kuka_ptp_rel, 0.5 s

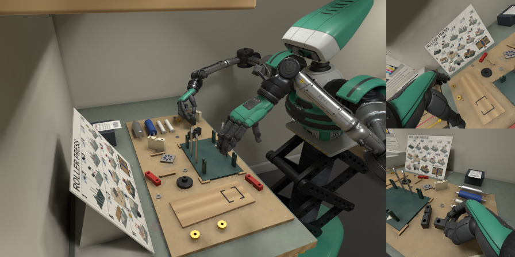R joints 96 91 -89 112 112 -40 13, 508 -295 869, -6 55 -84, 99 10 0, 12, tips 15 32 124, 25 58 126, 6 60 125, -10 40 61, -21 40 55. L joints 94 55 -49 108 66 -97 42, 558 236 1041, 0 0 -100, -100 0 0, 96, tips 15 12 123, 21 -106 124, 4 -106 125, -12 -107 122, -28 -104 102. Torso joints 159. Base. Camera 898 767 1415, -31 -82 -47, -94 35 1

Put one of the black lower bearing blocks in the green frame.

R: PTP_REL {A1 3.06, A2 -5.25, A3 7.85, A4 14.56, A5 -20.40, A6 -5.25, A7 34.53}
R: GRIP(0.0)
R: SET_middle({middle_x 0.4, middle_y -1.0, middle_z -0.1})
R: SET_ring({ring_x 0.1, ring_y 0.9, ring_z -2.5})
R: SET_little({little_x -0.2, little_y 1.0, little_z -1.9})
L: PTP_REL {A1 0.03, A2 -0.07, A3 -0.03, A4 -0.03, A5 -0.04, A6 -0.04, A7 0.02}
